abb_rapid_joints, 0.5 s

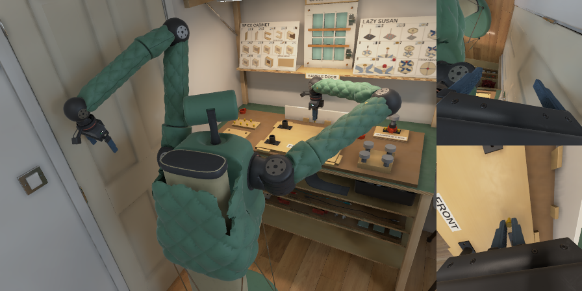R joints 114 43 -115 95 -74 80 -36, 832 -248 135, 0 0 -100, 99 -12 0, 12. L joints 157 -3 24 134 20 84 13, -120 423 427, 33 12 -94, 6 99 15, 110. Torso joints 574. Base. Camera -825 -530 991, 74 44 -51, 43 -89 -14
T_ROB_R: MoveAbsJ [113.8,42.7,-115.0,94.9,-73.6,80.3,-36.3], vmax, fine, tool0;
T_ROB_R: g_MoveTo 11.7;
T_ROB_L: MoveAbsJ [157.4,-3.3,24.0,134.5,20.0,83.7,12.7], vmax, fine, tool0;
T_ROB_L: g_MoveTo 110.0;
Set_torso [574.3];
Set_base [0.0,0.0,0.0];

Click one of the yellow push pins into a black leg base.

T_ROB_R: MoveAbsJ [115.7,52.3,-117.3,95.7,-75.5,82.1,-44.6], vmax, fine, tool0;
T_ROB_R: g_MoveTo 0.2;
T_ROB_L: MoveAbsJ [157.4,-3.2,24.1,134.5,20.1,83.7,12.7], vmax, fine, tool0;
Set_base [0.0,0.1,0.0];
